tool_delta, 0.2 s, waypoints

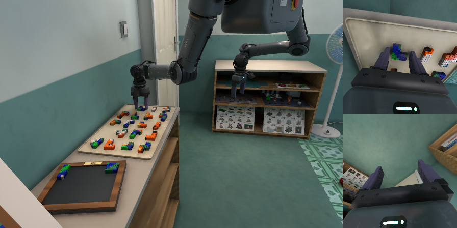R 419 451 1326, 0 100 0, -72 0 -69, 94. L -182 456 1139, 0 100 0, 96 0 -28, 52. Base. Camera 481, -1 40 91, 100 2 0

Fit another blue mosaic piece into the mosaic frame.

R500500500 L500500490500500502477 B500500500
